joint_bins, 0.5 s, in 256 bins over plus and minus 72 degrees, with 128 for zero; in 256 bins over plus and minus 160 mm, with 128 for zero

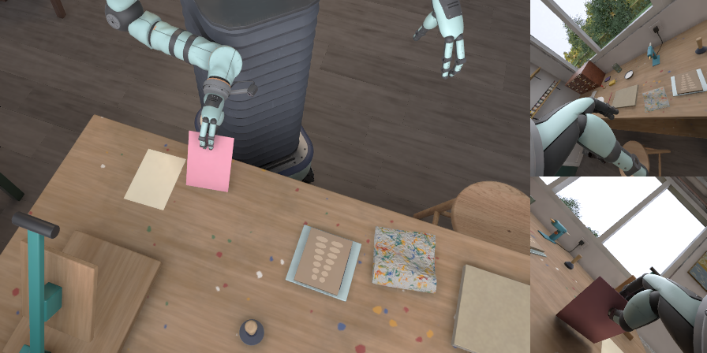R joints -11 19 -37 114 -42 -91 113, 357 -261 104, 50 -40 -76, 59 -48 64, 0, tips 14 35 102, 18 45 104, 3 47 104. L joints 80 61 -65 115 89 -96 102, 500 155 355, -1 0 -100, -100 0 1, 81, tips 13 10 103, 18 -89 104, 3 -89 105. Torso joints 328. Camera 888 -377 968, -41 20 -89, 42 91 1

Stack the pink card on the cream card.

125 133 134 145 137 126 116 1 128 129 128 128 128 128 128 128 128 128 128 128 128 128 128 128 255 128 128 128 128 128 128 128 128 128 128
